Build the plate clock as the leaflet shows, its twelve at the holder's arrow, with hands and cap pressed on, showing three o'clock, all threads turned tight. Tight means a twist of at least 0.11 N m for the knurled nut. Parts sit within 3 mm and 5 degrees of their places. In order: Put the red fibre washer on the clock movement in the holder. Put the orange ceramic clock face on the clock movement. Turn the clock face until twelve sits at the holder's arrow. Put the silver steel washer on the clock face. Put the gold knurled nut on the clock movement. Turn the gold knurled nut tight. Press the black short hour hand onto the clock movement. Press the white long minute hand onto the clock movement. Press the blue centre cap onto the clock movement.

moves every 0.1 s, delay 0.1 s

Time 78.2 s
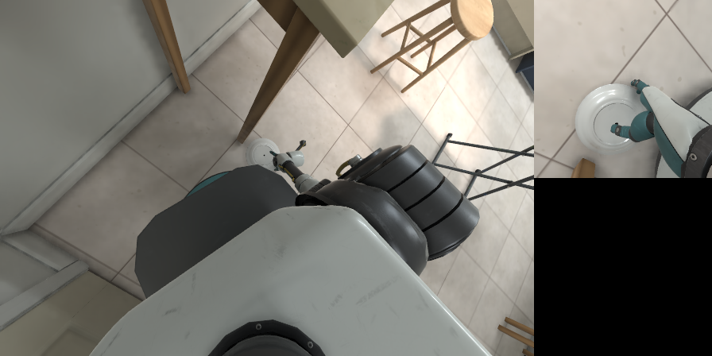C574 R572737290446573542558568455096t520528625i526640600m496641610r483642601l466617593e574615239 E465565

R485499505
R488499504
R491499504
R492499503
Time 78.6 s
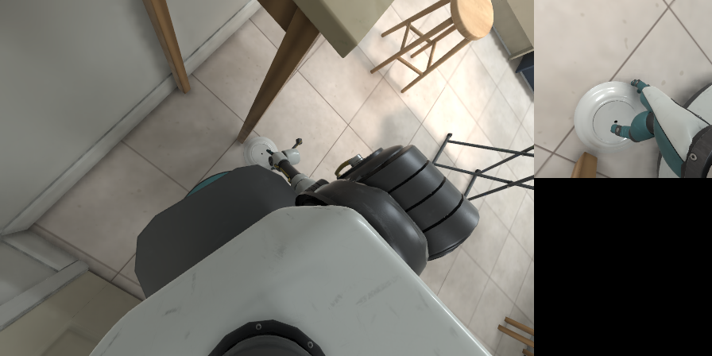C574 R568737291446573542558568455096t520528625i526640600m496642609r483642601l466617593e572616239 E465565

R492499503
R492499503
hold
R496499501
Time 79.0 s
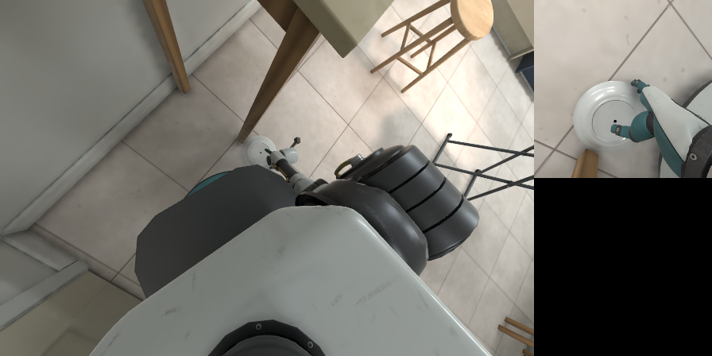C574 R566737292446573542558568455096t520528625i526640600m496642610r483642601l466617593e570616239 E465565

hold
hold
hold
hold
R499496500
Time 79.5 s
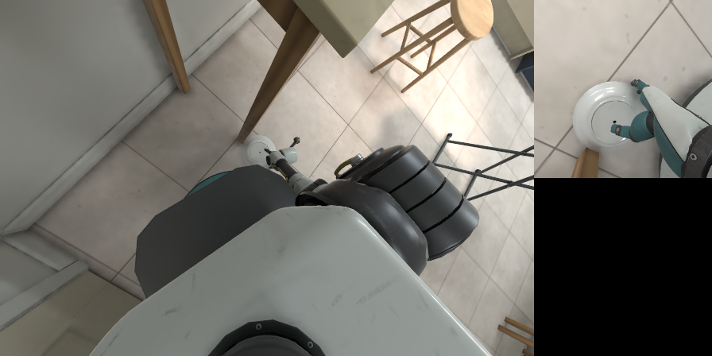C574 R566737292446573542557568455096t520528625i526640600m496641610r482642601l466617593e570616239 E465565

R500493500
R504493499
R508495497m499496502
R512499495
